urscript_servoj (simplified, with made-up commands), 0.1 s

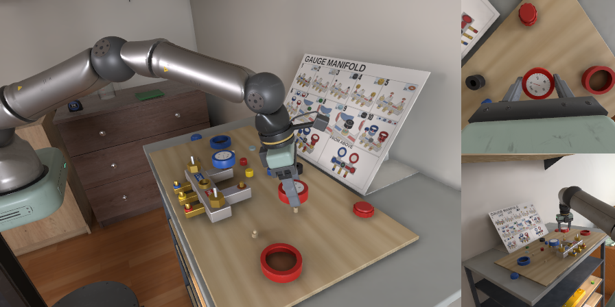R joints 18 68 -47 52 50 61 -20, 648 -442 69, 20 -14 -97, -60 -80 0, 63. Torso joints 506. Camera 349 -864 439, 32 83 -46, 91 -41 -11
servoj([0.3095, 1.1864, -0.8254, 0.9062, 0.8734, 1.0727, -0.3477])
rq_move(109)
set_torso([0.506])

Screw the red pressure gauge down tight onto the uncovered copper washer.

servoj([0.1704, 1.0466, -0.8440, 1.2047, 0.8707, 0.9819, -0.4248])
rq_move(132)
